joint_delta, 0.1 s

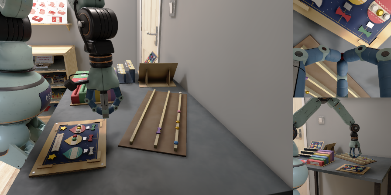R joints 46 32 104 10 38 -146, 325 -359 70, 0 0 -100, -4 100 0, 6, tips 0 -11 133, 10 6 132, -10 6 133. Torso joints 257. Base. Camera 349 -848 336, 18 90 -40, 98 -19 2

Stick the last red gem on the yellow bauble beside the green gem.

R554500532512475443494t500504497i495497496m506496496 B500500500
